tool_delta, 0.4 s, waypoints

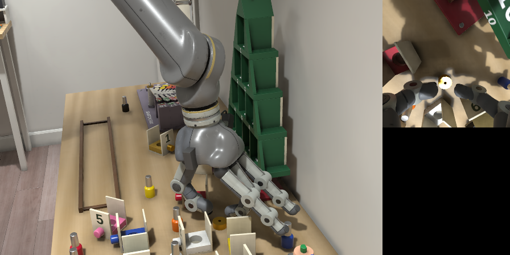R 21 486 708, 12 99 -4, 87 -12 -49, 25, tips 0 -25 158, 30 122 159, 0 23 160, -30 124 157. Camera 513, -2 41 91, 100 6 0

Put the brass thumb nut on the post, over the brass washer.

R500500515500500500499t500500500i500503497m500500500r500499500
